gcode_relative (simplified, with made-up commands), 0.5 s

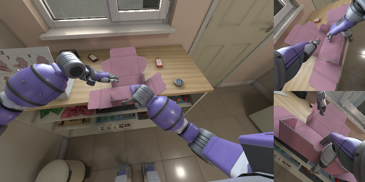R 433 -25 873, 5 1 -100, 99 15 5, 96, tips 16 -8 123, 21 106 124, 4 107 125, -13 107 121. L 449 134 962, -12 11 -99, -77 61 16, 29, tips 56 -104 74, 27 -143 97, 4 -153 102, -17 -145 97. Base. Head -6 54. Camera 109 -7 1392, 59 -6 -81, -10 -99 0

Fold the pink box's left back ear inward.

T2 G91 G1 X106.0 Y25.2 Z11.1 A2.7 B3.9 C-28.0 S29.0
